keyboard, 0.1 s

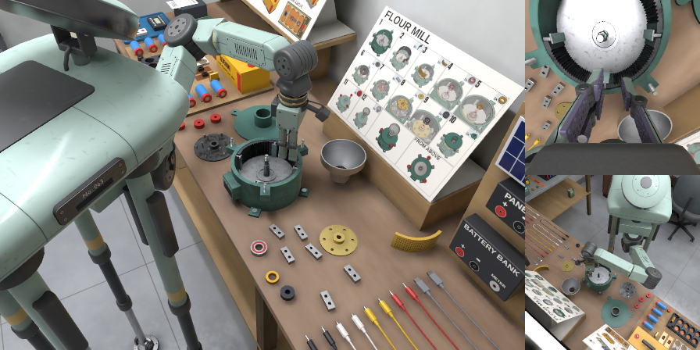R 64 714 790, -1 100 0, 33 0 94, 24. Base. Camera 1651, 0 71 70, 100 0 0

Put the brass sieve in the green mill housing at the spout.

> d16 f2 s12 e10
